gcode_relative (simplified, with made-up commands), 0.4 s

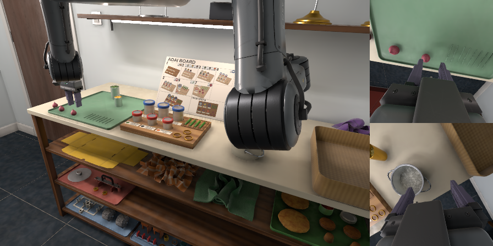R 315 -335 957, 32 -13 -94, -39 -92 0, 94. L 304 588 870, 0 0 -100, 3 -100 0, 42. Base. Camera -421 -350 1289, 82 38 -43, 43 -90 3

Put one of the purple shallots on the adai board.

M100 (base) -5.0 22.5 0.0
